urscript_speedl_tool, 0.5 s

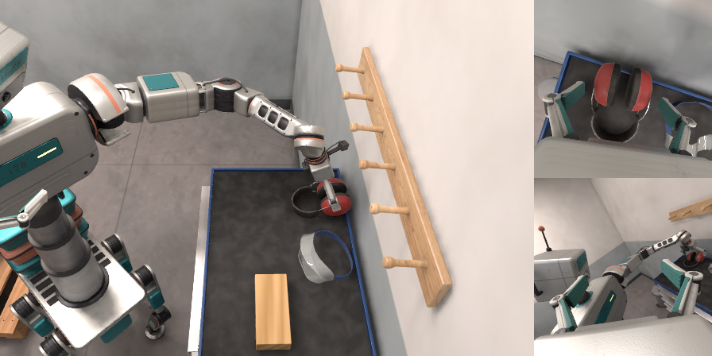R -435 571 513, 35 7 93, 89 30 -36, 144. L 248 1058 905, 38 92 6, 15 0 -99, 144. Camera 1133, 3 74 67, 100 -4 0

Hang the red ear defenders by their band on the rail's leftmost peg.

speedl(in_tool([0.000, 0.000, 0.000, 0.00, 0.00, 0.00]), a=5) # right
rq_move(0) # right
speedl(in_tool([0.000, 0.001, 0.068, 0.00, 0.00, 0.00]), a=5) # left
rq_move(0) # left
